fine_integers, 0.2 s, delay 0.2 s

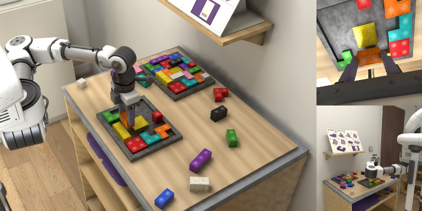R 572 61 89, 0 0 -100, -1 -100 0, 54. Base. Camera 148 -792 953, 41 64 -65, 84 -54 0
57166,6107,8905,31391,-119,10,5395,0,0,0

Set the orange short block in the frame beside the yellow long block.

57221,6066,8257,31389,-108,11,4293,-16,23,2
